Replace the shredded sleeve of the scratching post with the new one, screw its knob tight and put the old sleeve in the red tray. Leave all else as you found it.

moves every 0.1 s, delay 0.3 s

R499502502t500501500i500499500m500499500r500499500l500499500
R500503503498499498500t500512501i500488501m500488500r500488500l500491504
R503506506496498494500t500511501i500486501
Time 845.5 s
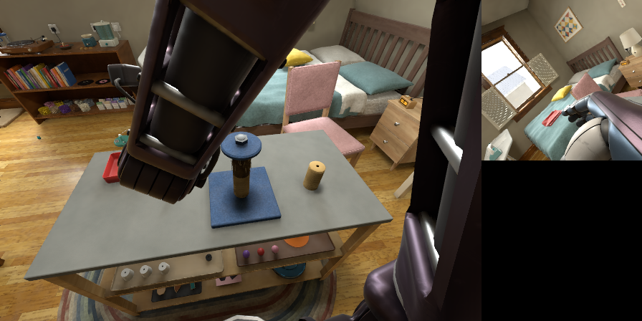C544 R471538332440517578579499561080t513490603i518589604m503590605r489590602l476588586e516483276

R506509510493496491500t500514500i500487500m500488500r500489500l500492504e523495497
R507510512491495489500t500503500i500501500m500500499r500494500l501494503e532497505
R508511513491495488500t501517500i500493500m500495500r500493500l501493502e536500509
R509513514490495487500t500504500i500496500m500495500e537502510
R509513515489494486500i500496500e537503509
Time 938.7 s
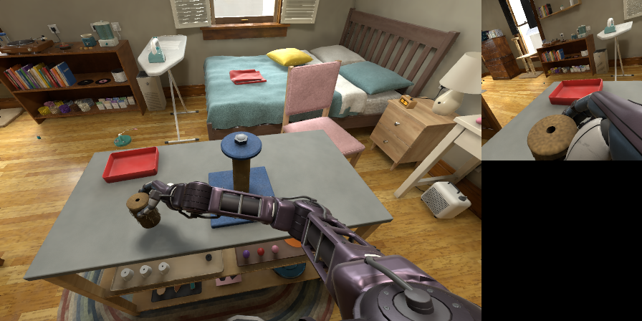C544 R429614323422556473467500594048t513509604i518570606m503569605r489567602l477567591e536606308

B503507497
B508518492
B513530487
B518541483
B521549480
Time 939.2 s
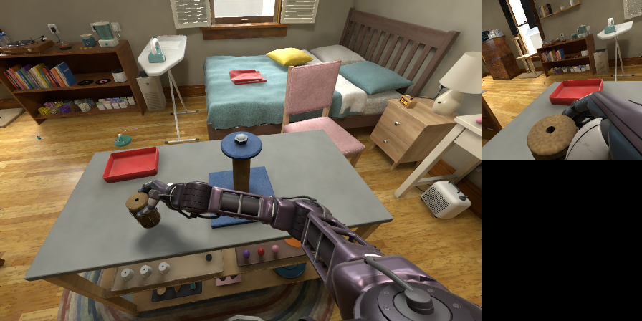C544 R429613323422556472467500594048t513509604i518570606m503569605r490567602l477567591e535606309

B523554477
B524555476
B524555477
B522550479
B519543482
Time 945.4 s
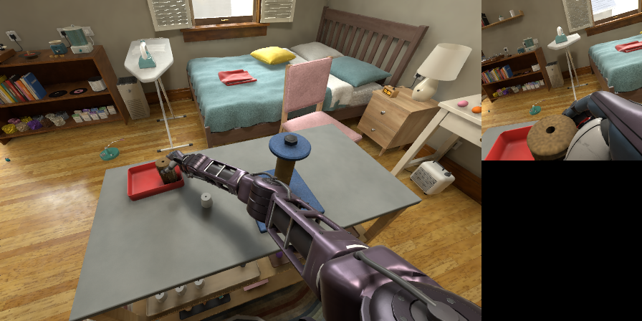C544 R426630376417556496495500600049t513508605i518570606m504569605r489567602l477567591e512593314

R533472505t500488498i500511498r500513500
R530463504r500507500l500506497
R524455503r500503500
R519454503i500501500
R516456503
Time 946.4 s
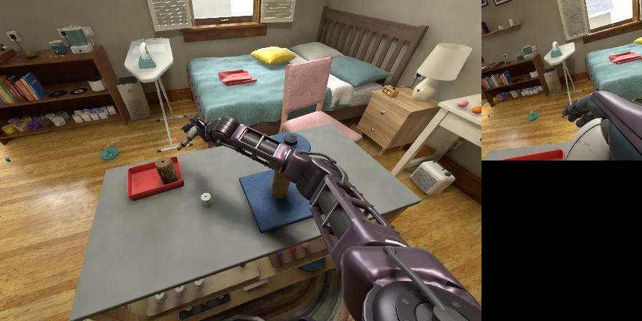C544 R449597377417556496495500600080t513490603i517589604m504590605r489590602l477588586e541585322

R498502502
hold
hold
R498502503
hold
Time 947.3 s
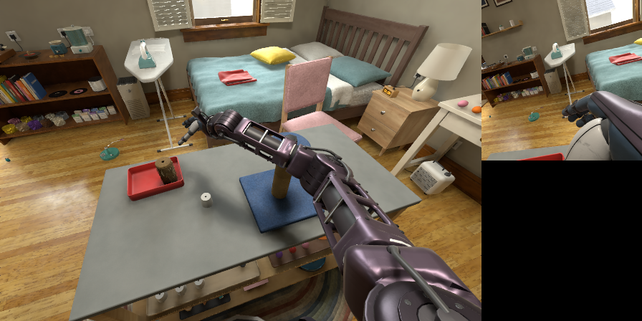C544 R451594377417556495494500600080t513490603i517589604m504590605r489590602l477588586e543583322

hold
hold
hold
hold
hold
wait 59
done
